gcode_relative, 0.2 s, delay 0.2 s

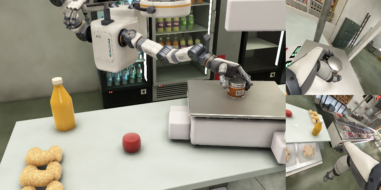R 320 56 349, 0 0 -100, 100 0 0, 96, tips 15 -12 123, 21 106 124, 4 106 125, -13 107 122, -28 104 102. L 353 843 196, 71 53 -47, 59 -81 -2, 74, tips 15 -4 125, 21 -96 127, 4 -91 126, -13 -91 122, -28 -89 109. Camera 1287 1037 603, -75 -49 -44, -53 85 -4

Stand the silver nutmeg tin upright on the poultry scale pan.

T2 G91 G1 X-18.8 Y-13.8 Z15.6 A0.0 B0.0 C0.0 S96.0
T2 M100 (index) 0.0 -1.1 -0.6
T2 M100 (little) -0.4 -1.5 -1.1
